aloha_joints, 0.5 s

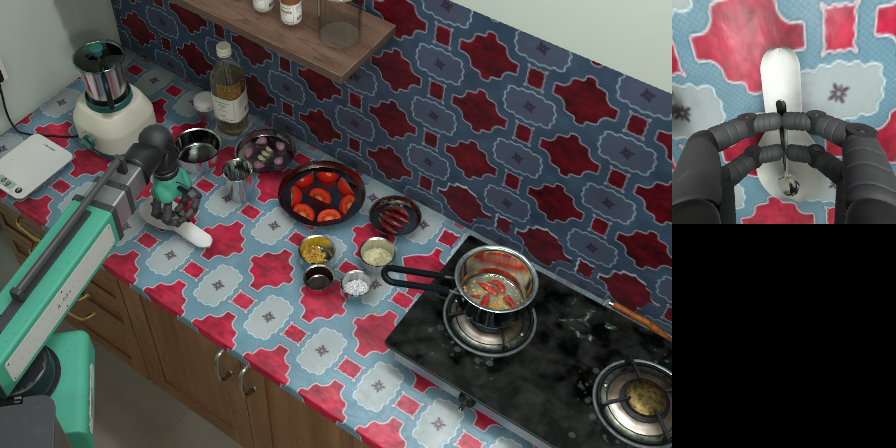R joints 31 44 44 -7 -92 -162, 514 -316 849, -9 -8 -99, -65 76 -1, 0, tips 18 -8 129, 18 6 129, -18 9 130, -18 -8 131. Torso joints 763. Camera -875 -470 2481, 62 -10 -78, -16 -99 0
[0.546, 0.044, 0.044, -0.118, -1.604, -2.824, 0.00, 0.018, -0.008, 0.129, 0.018, 0.006, 0.129, -0.018, 0.009, 0.130, -0.018, -0.008, 0.131, 0.763]

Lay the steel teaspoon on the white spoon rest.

[0.544, 0.045, 0.045, -0.123, -1.605, -2.822, 0.00, 0.018, -0.008, 0.129, 0.018, 0.005, 0.128, -0.018, 0.005, 0.128, -0.018, -0.003, 0.128, 0.745]
